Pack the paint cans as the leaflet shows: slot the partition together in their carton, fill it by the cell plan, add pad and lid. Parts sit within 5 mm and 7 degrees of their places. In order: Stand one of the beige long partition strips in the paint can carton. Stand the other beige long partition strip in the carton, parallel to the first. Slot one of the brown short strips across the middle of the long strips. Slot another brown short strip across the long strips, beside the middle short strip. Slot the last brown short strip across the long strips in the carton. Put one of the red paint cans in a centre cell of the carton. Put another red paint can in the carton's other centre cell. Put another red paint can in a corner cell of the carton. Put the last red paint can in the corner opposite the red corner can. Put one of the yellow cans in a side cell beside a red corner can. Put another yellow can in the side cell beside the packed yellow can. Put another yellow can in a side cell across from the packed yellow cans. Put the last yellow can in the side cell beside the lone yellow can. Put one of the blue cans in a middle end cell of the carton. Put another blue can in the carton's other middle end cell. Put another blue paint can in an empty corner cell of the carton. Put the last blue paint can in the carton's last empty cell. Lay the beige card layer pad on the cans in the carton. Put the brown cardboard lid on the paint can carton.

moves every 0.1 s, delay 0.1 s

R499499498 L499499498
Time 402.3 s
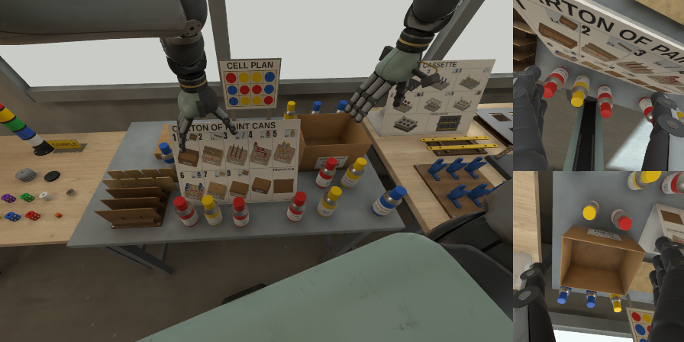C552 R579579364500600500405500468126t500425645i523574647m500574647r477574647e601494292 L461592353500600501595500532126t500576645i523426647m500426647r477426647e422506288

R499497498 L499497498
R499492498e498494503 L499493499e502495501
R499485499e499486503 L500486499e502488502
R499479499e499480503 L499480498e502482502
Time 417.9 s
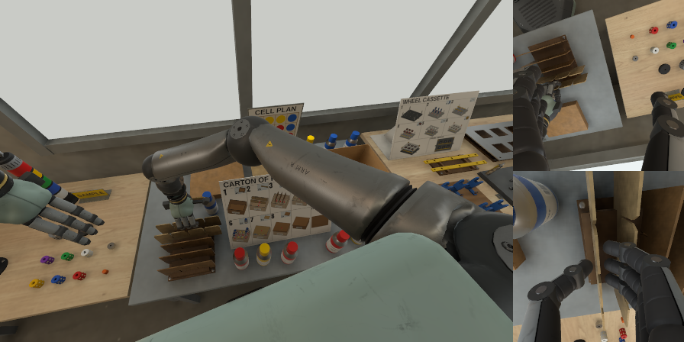C552 R432678327502599490517490402013t500484645i523514647m500514647r477514647e494567319 L383607295500600500402500519126t500576645i523426647m500426647r477426647e357520228

R501499499
Rt500501500i500498500m500498500r500498500
Rt500504500i500495500m500495500r500495500
Ri500495500m500495500r500495500
Rt500504501i500494500m500494500r500494500
Rt500504501i500494500m500494500r500494500
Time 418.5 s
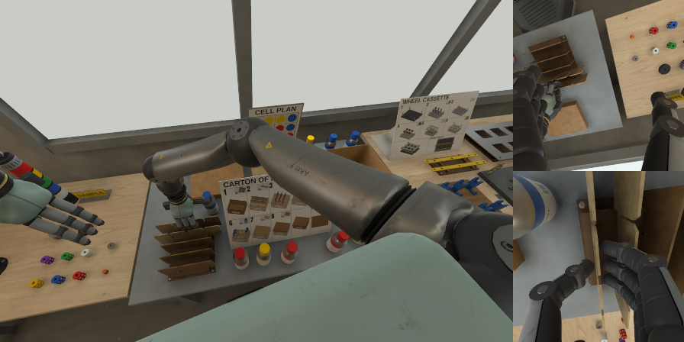C552 R432678327502599490517490402007t500486645i523511647m500511647r477511647e494568318 L383607295500600500402500519126t500576645i523426647m500426647r477426647e357520228

Rt500505500i500494500m500494500r500494500
Rt500506500
Rt500503498i500499499m500499499r500499499
Rt500506497i500498498m500498498r500498498
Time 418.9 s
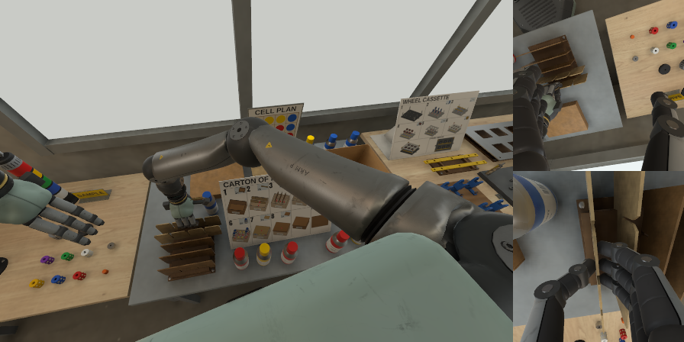C552 R432678327502599490517490402000t500489646i523506648m500506648r477506648e494568319 L383607295500600500402500519126t500576645i523426647m500426647r477426647e357520228

hold
Rt500508497i500495498m500495498r500495498
R502496499
R502484499
R502469500
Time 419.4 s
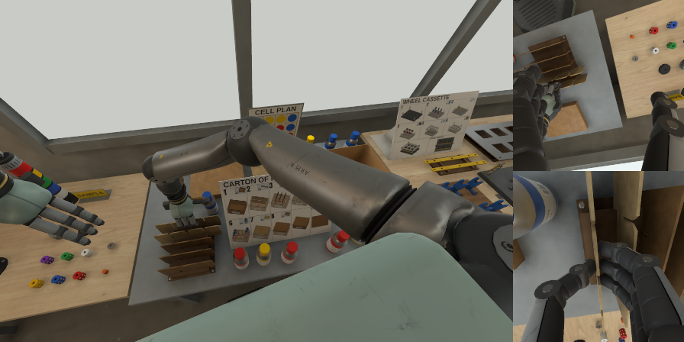C552 R432677327502599490517490402000t500490645i523506647m500506647r477506647e494567319 L383607295500600500402500519126t500576645i523426647m500426647r477426647e357520228

R502453500500505500500
R502443501500510500500
R503437503500513500500
R504437504499514500500e513463510
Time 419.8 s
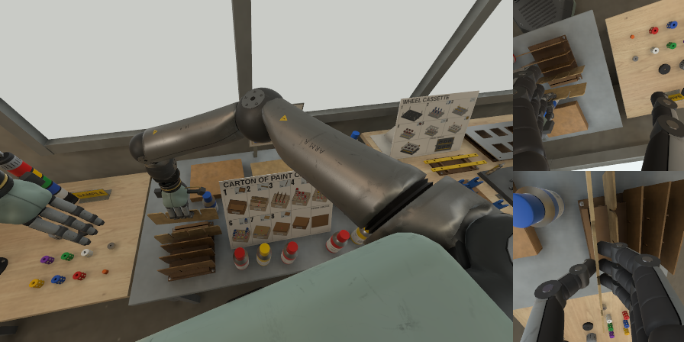C552 R432656327501600490507490401000t500490645i523506647m500506647r477506647e499556324 L383607295500600500402500519126t500576645i523426647m500426647r477426647e357520228

R505437507499516500500e511456505
R506437510500517499500e511452501 L501499499
R508440515500518499500e511452497
R511441521499519500500e513457497
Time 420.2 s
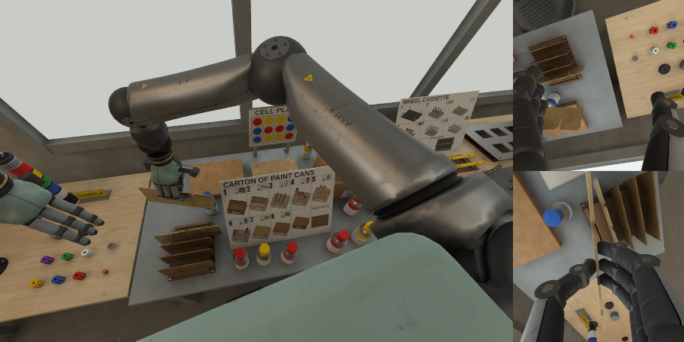C552 R434629331498600490483490402000t500490645i523506647m500506647r477506647e505538327 L382607295500600500402500519126t500576645i523426647m500426647r477426647e357520228

R514448529499520500500e514462496
R518456539500521500500e512472497
R521472548500521500500e510485499
R524486554499521500500e507495501
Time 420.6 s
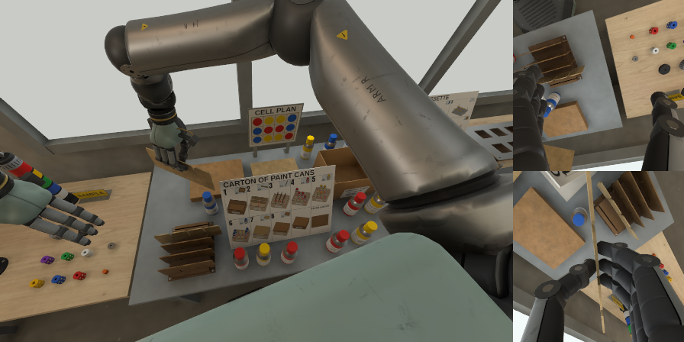C552 R440608346495599491454490412000t500490645i523506647m500506647r477506647e513521327 L382607295500600500402500519126t500576645i523426647m500426647r477426647e357520228

R527498556500522500500e506505505
R531506553500523500500e508513509
R538511548500523500500
R545511543501524500500
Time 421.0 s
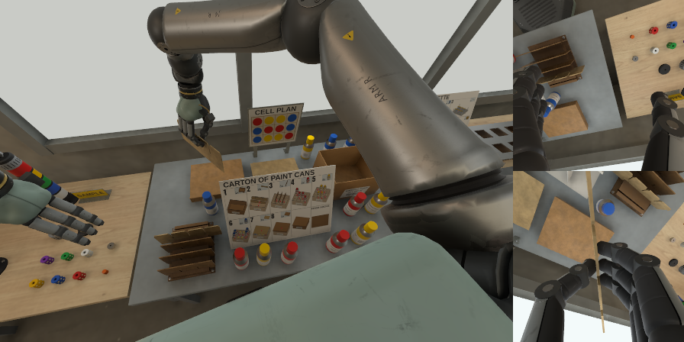C552 R452608369492599492427489433000t500490645i523506647m500506647r477506647e518521329 L382607295500600500402500519126t500576645i523426647m500426647r477426647e357520228

R551511535501524500500
R556511529500524500500
R559511521500523500500
R561511516501524499500e548507509
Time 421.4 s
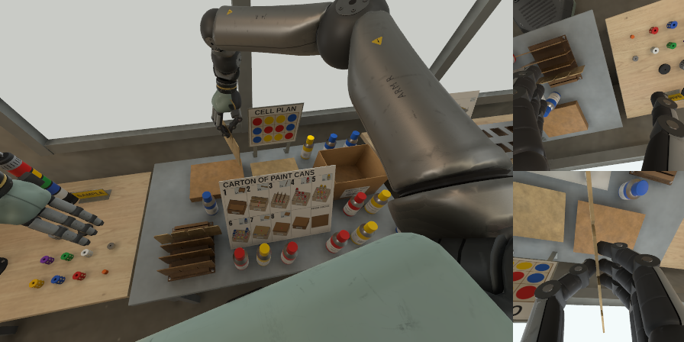C552 R474613384490599495408489462000t500490645i523506647m500506647r477506647e533526335 L382607295500600500402500519126t500576645i523426647m500426647r477426647e357520227

R562511511501524499500e552506505
R562511506500524500500e554507501
R563511503500524500500e553509498
R564511502500523500500e552510494
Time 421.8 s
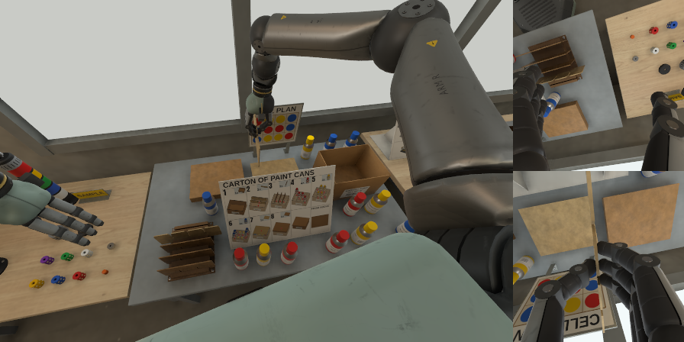C552 R501618388490599500401490498000t500490645i523506647m500506647r477506647e557529337 L382607295500600500402500519126t500576645i523426647m500426647r477426647e356520227

R563510502500522500500e548510491
R563511502500523500500e544510489
R563510502500523500500e541510487
R562510501500521500500e537510486
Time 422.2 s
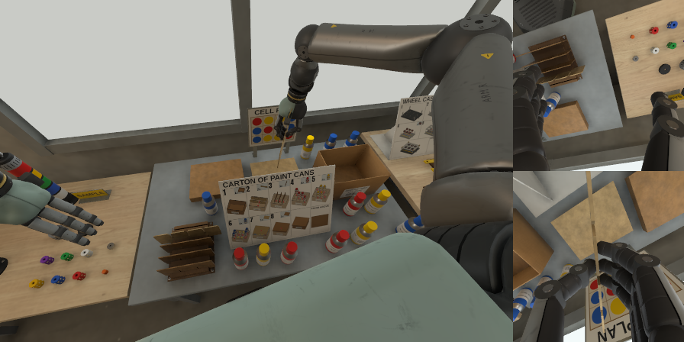C552 R527623389490599504406489532000t500490645i523506647m500506647r477506647e579533332 L382607295500600500402500519126t500576645i523426647m500426647r477426647e356520227

R562511501500520499500e534510485
R562511502500520499500e531510484
R562511502500520500500e528510484
R563511502500519500500
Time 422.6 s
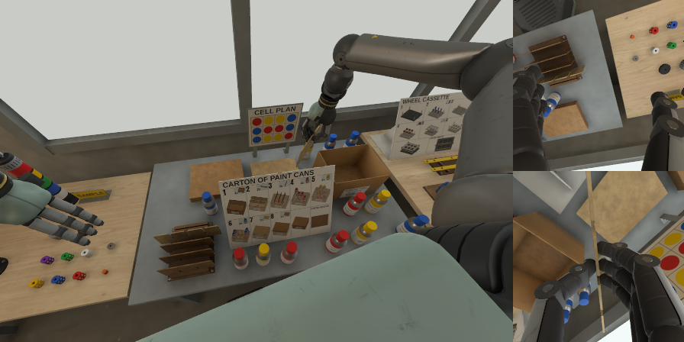C552 R554629390492599506420490559000t500490645i523506647m500506647r477506647e596537325 L382607295500600500402500519126t500576645i523426647m500426647r477426647e356520228

R561510501500517500500
R562511501500517500500
R560510502500516499500
R558509502500514499500
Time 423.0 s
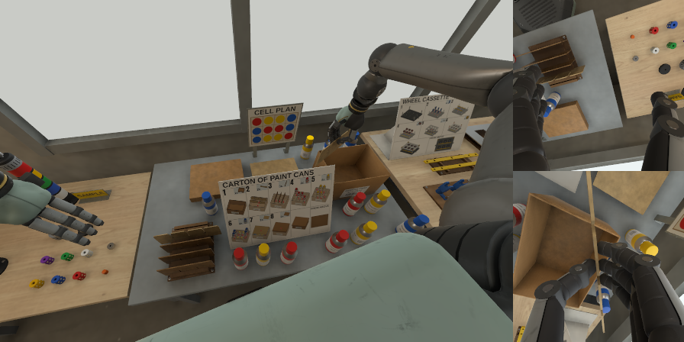C552 R581634390493599508438490578000t500490645i523506647m500506647r477506647e606542317 L382607295500600500402500519126t500576645i523426647m500426647r477426647e356520228

R546507501500510500500
R534506500501507500500
R517502499501504499500
hold
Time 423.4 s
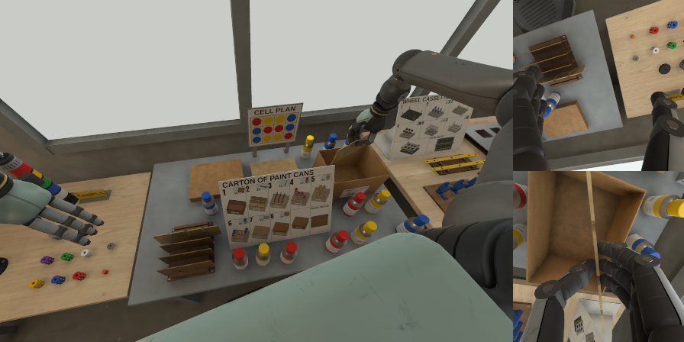C552 R599637391494599509449489586000t500490645i523506647m500506647r477506647e610545313 L382607295500600500402500519126t500576645i523426647m500426647r477426647e356520228

hold
hold
hold
hold
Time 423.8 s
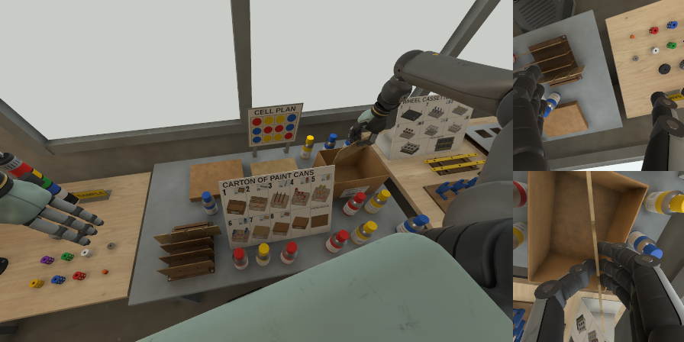C552 R600637391495599509450490586000t500490645i523506647m500506647r477506647e611545313 L382607295500600500402500519126t500576645i523426647m500426647r477426647e356520228

hold
R498499498
hold
hold
hold
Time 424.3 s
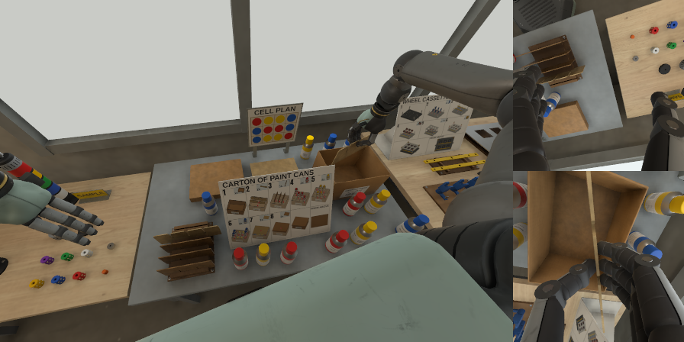C552 R599637391495599509450490586000t500490645i523506647m500506647r477506647e611545313 L382607295500600500402500519126t500576645i523426647m500426647r477426647e356520228

R500505499499499500500
R500512500498499500500
R499517500
R499520500
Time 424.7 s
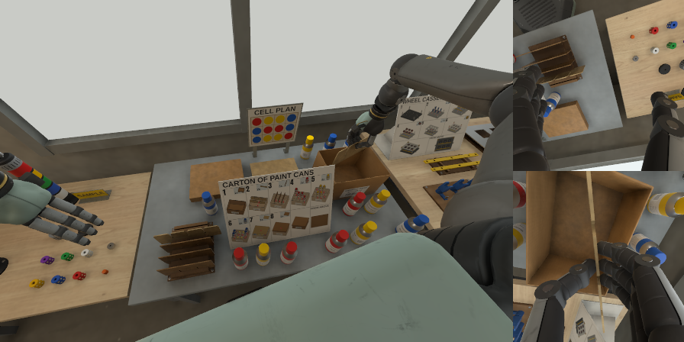C552 R599641391495600507449491586000t500490645i523506647m500506647r477506647e609546315 L382607295500600500402500519126t500576645i523426647m500426647r477426647e356520228

R500524499500500500500
R500527498i500497499m500497499r500497499
R499528498
R499529499
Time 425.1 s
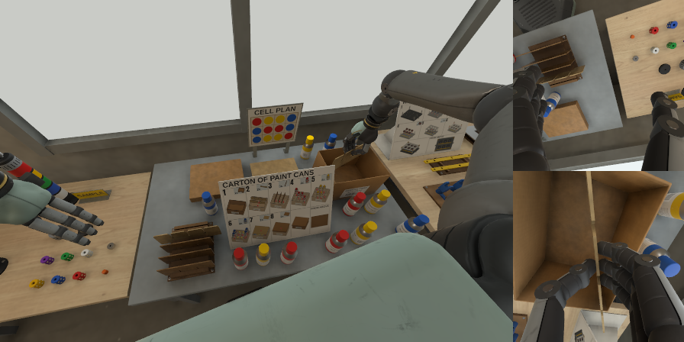C552 R599652391495600507449492586000t500490645i523506647m500506647r477506647e607550317 L382607295500600500402500519126t500576645i523426647m500426647r477426647e356520228

R499529499e490511507
R500529499e489511508
R500529499
R500528498
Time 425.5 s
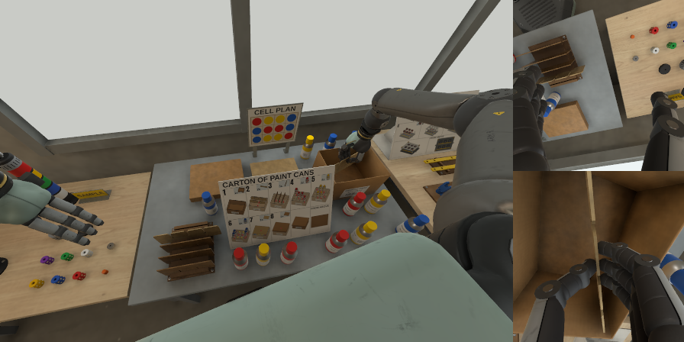C552 R599666391495600507449492586000t500490645i523507647m500507647r477507647e604555320 L382607295500600500402500519126t500576645i523426647m500426647r477426647e356520228

R500522498500504500500
R499515499500507500500
R499508500501510500500
R499505500501513500500
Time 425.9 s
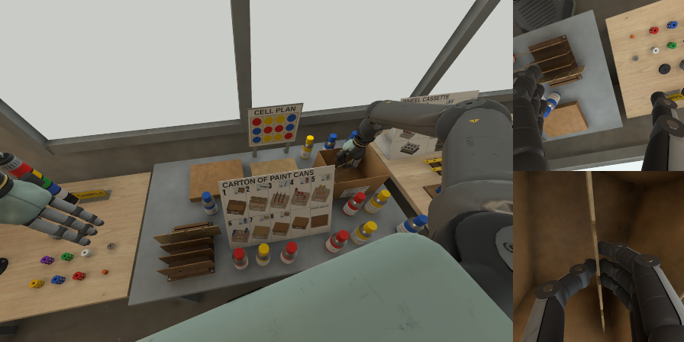C552 R599675391496600507455492589000t500490645i523507647m500507647r477507647e600561322 L382607295500600500402500519126t500576645i523426647m500426647r477426647e356520228

R499503500501514500500
R500503500500514500500
R500502501500514500500
R499503500500512500500
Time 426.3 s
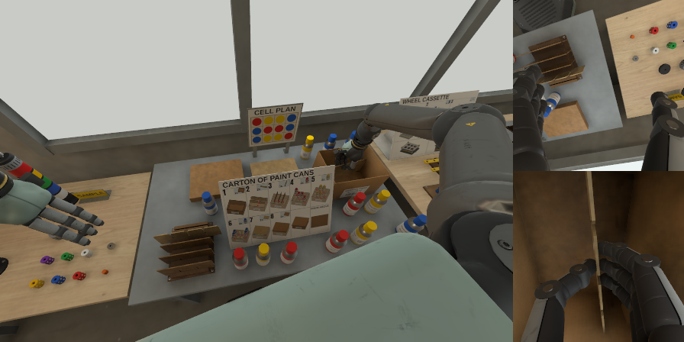C552 R599677392497600508474491596000t500490645i523507647m500507647r477507647e600564322 L382607295500600500402500519126t500576645i523426647m500426647r477426647e356520228

R499503499500507500500
R500503499
R500503499
R500503499
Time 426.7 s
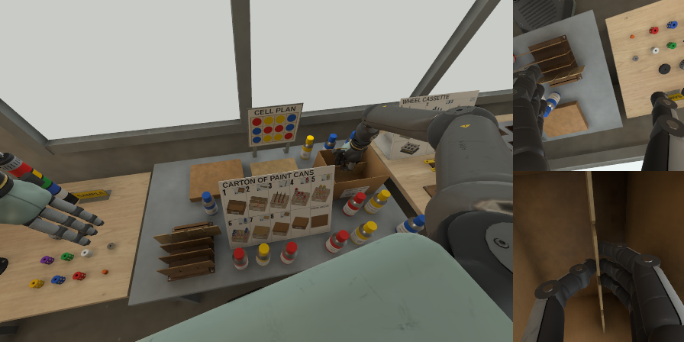C552 R599679392498600508483492598000t500490645i523507647m500507647r477507647e599565322 L382607295500600500402500519126t500576645i523426647m500426647r477426647e356520228

hold
R499500498
hold
hold
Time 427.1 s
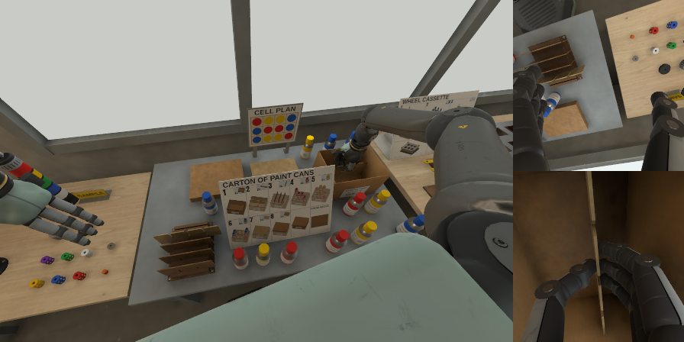C552 R599679392498600508483491598000t500490645i523507647m500507647r477507647e599566323 L382607295500600500402500519126t500576645i523426647m500426647r477426647e356520228

hold
R500500498501500500500
Ri500496499m500496499
Rt500505498i500497499m500497499r500497499
Rt500502500i500499500m500499500r500499500
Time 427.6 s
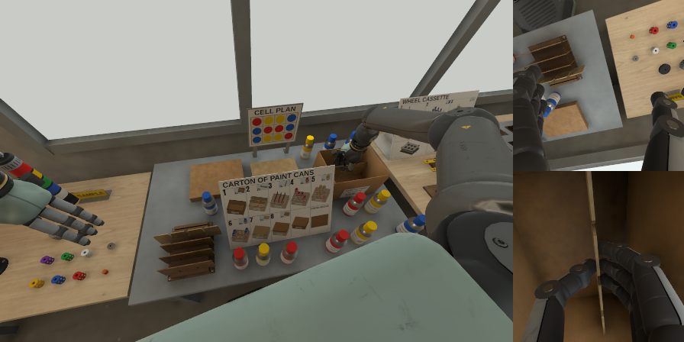C552 R599679392498600509483491598000t500490645i523507647m500507647r477507647e599566322 L382607295500600500402500519126t500576645i523426647m500426647r477426647e356520228

Rt500499500i500501500m500501500r500501500
hold
Rt500499500i500501500m500501500r500501500
Rt500499500i500501500m500501500r500501500
Rt500497500i500503500m500503500r500503500
hold
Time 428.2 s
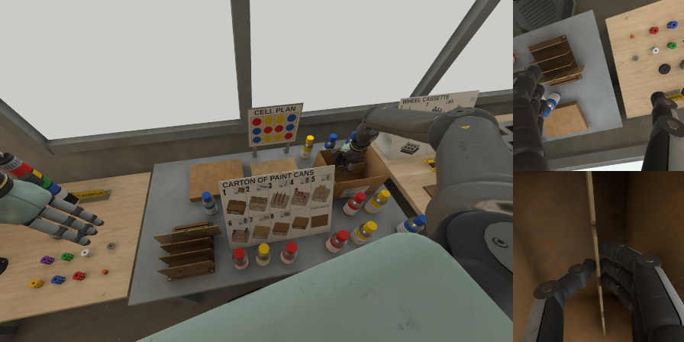C552 R599680392498600509483491598003t500488646i523508647m500508647r477508647e599566322 L382607295500600500402500519126t500576645i523426647m500426647r477426647e356520228

Ri500503500m500503500r500503500
Rt500500499
Rt500501499i500501499m500501499
Ri500500499m500500499r500500499
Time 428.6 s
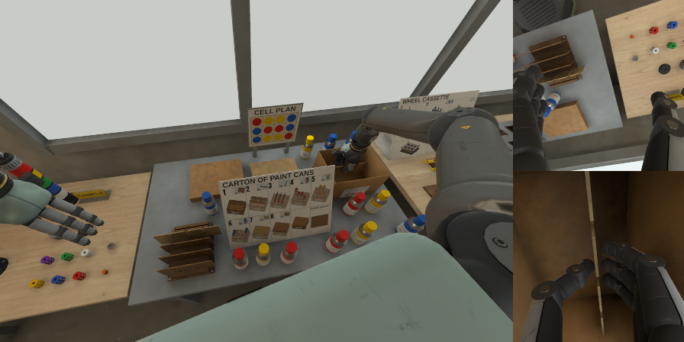C552 R599680392498600509483491598007t500486645i523511647m500511647r477511647e599566322 L382607295500600500402500519126t500576645i523426647m500426647r477426647e356520228

Rt500501500
hold
Rt500498500i500502500m500502500r500502500
Rt500497500i500504500m500504500r500504500
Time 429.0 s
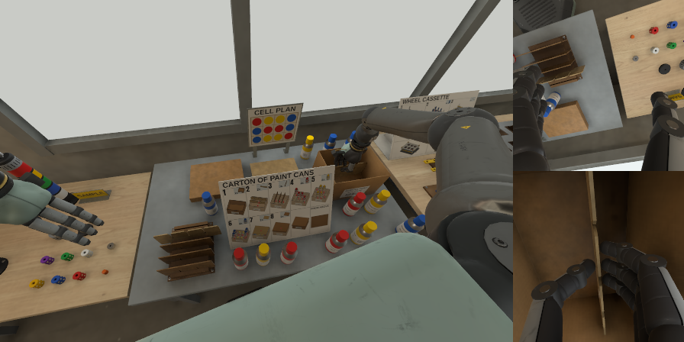C552 R599680392498600509483491598006t500487645i523511646m500511646r477511646e599566322 L382607295500600500402500519126t500576645i523426647m500426647r477426647e356520228

hold
Ri500502500
hold
hold
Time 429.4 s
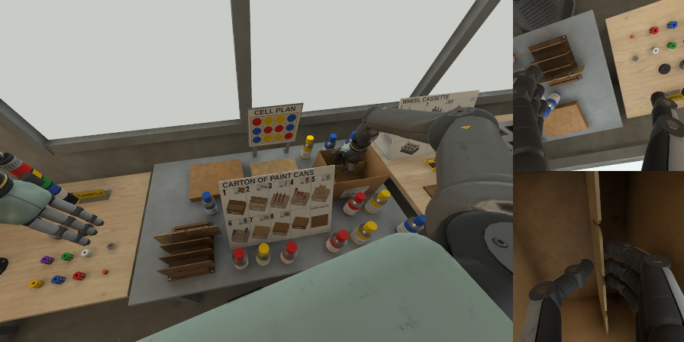C552 R599680392498600509483491598012t500485645i523514646m500514646r477514646e599566322 L382607295500600500402500519126t500576645i523426647m500426647r477426647e356520228

Rt500502500i500499500m500499500r500499500
Rt500505500i500495500m500495500r500496500
hold
Rt500505500i500495500m500495500r500496500
Rt500505500i500495500m500495500r500495500
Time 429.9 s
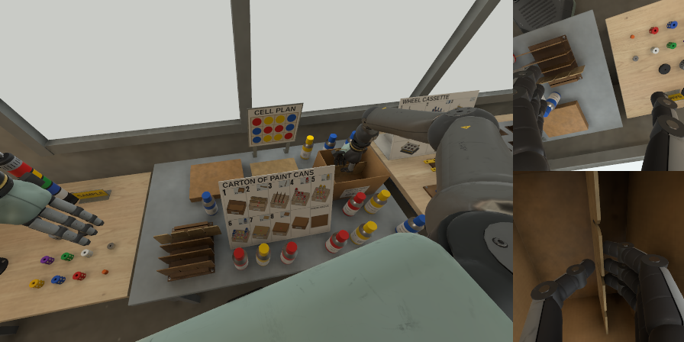C552 R599680392498600509483491598007t500487645i523511647m500512647r477512646e599566322 L382607295500600500402500519126t500576645i523426647m500426647r477426647e356520228

Rt500505500i500495500m500495500
Rt500501500i500495500m500495500r500495500
Rt500501500i500499500m500499500r500498500
Rt500507496i500497498m500497498r500498498
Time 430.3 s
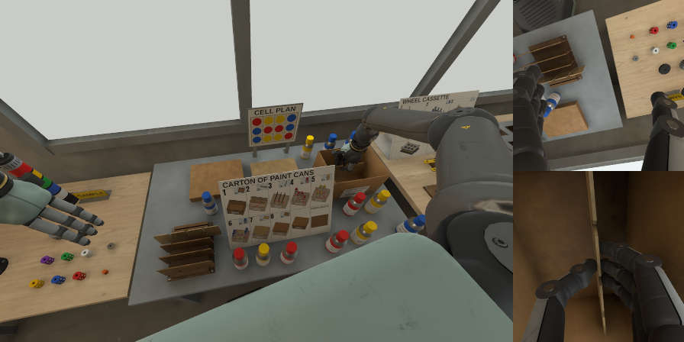C552 R599680392498600509483491598000t500490646i523508647m500508647r477508647e599566322 L382607295500600500402500519126t500576645i523426647m500426647r477426647e356520228

Rt500514493i500495497m500495497r500496498
Rt500518491i500492496m500492496r500493497
hold
Rr500492497
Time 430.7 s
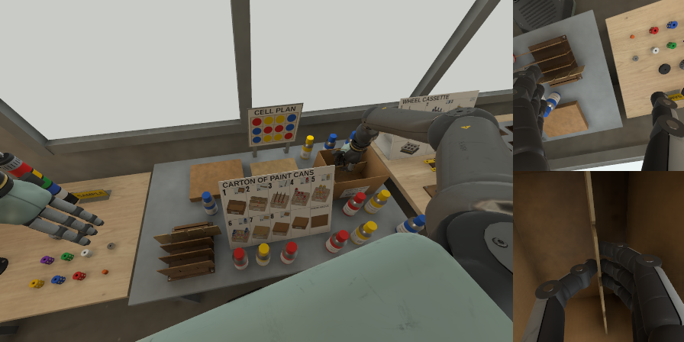C552 R599680392498600509483491598000t500492645i523507646m500507646r477508646e599566322 L382607295500600500402500519126t500576645i523426647m500426647r477426647e356520228

Rt500513494i500493497m500493497r500493497
R500499498501500500500t500511495i500494498m500494498r500495498
Rt500509496i500496498m500495498r500496498
R500499498501500501500t500507497m500496499
Rt500505498i500497499m500497499r500497499
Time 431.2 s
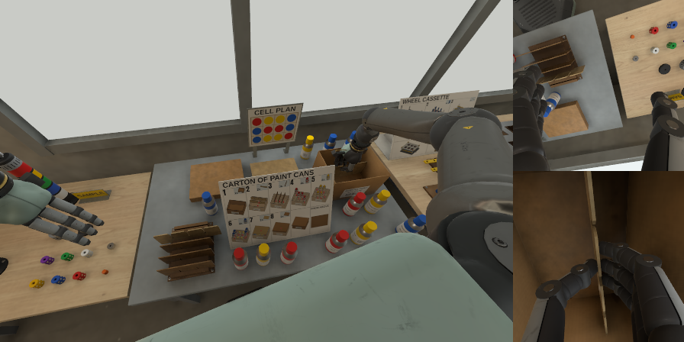C552 R599680392498599510483490598000t500492645i523507647m500508647r477508646e600566321 L382607295500600500402500519126t500576645i523426647m500426647r477426647e356520228

Rt500502500i500499500m500499500r500499500
Rt500500499i500500501m500500499r500500501
Rt500499500i500501500m500501500r500501500
R500499498
Rt500499500i500501499m500501500r500501499
Rt500498500i500502500m500502500r500502500
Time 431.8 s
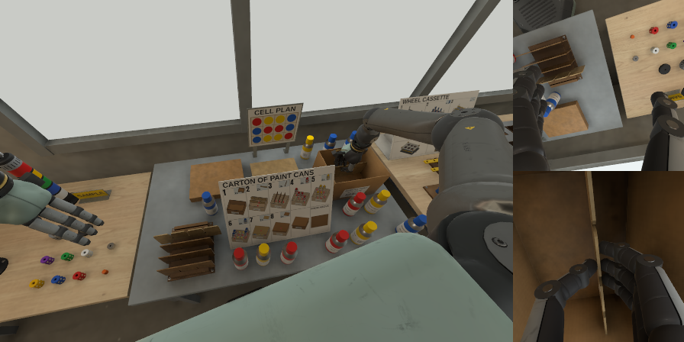C552 R599680392497599510483489598002t500490645i523509647m500509647r477509647e601566321 L382607295500600500402500519126t500576645i523426647m500426647r477426647e356520228

hold
Ri500501500r500501500
Ri500501500
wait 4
Rt500499500i500501500m500501500r500501500
Rt500496500i500504500m500504500r500504500
hold
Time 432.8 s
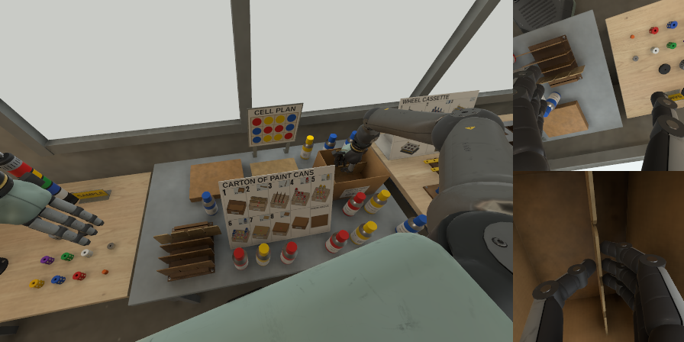C552 R599680392497599510483489598006t500488645i523511647m500511647r477511647e601566321 L382607295500600500402500519126t500576645i523426647m500426647r477426647e356520228

hold
Rr500501500
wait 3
R500498499
R500497499
